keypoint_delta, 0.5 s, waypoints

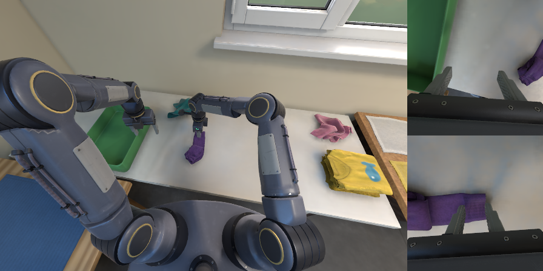R -23 704 511, 1 100 0, 11 0 99, 34. L -256 566 414, 1 100 0, 100 -1 7, 81. Base. Head 3 55. Camera 728, 0 82 57, 100 0 0

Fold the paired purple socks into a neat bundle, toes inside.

R499513501 L500500500 B500500500
